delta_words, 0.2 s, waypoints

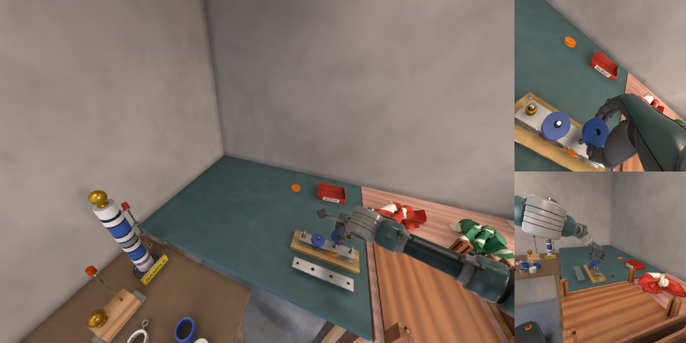R 305 563 392, 0 100 0, 40 0 92, 44, tips 15 17 124, 23 76 125, 6 76 125, -10 41 57, -21 41 52. Base. Camera 1453, 0 57 82, 100 0 0

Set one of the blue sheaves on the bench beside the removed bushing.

R right 21 up 5 away 38 tipaway 0 close 15t501516497i499492499m500491498r500501499l500500500 B500500500
